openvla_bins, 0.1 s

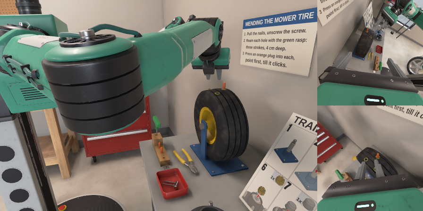R 193 -105 678, 35 41 84, 91 8 -41, 26. L 145 -263 924, 16 80 -57, -93 -6 -36, 110. Base. Camera 483, -6 -94 -32

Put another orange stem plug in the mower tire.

111 136 124 127 120 125 61 128 128 128 128 128 128 255 128 128 128
